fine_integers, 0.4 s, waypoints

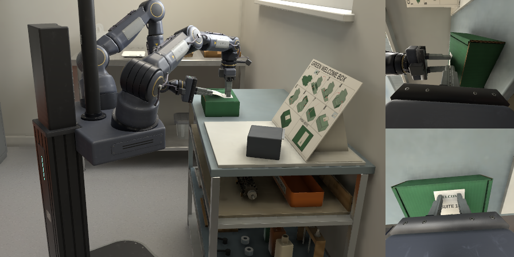R 642 55 83, 1 0 -100, -52 -85 0, 36. L 555 78 91, 88 -43 -19, -16 11 -98, 0. Base. Camera -540 -1325 554, 55 77 -34, 82 -58 2
64212,5482,8276,30224,-8527,91,3564,55488,7842,9080,-10403,17145,-13850,0,0,0,0

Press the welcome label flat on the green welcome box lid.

64203,5515,7852,30240,-8529,65,3559,55488,7850,9069,-10405,17151,-13857,1500,-2,-51,12
